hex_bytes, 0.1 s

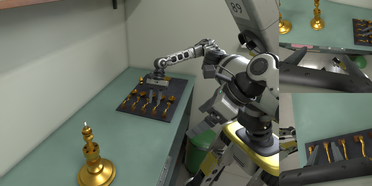R 61 576 860, -19 87 -45, -92 1 39, 35. L 150 338 410, -50 82 28, 50 0 87, 110. Base. Camera 665, -2 52 86, 100 3 0

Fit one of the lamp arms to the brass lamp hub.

7F180381F800800800AF0800800800800800800000800800800
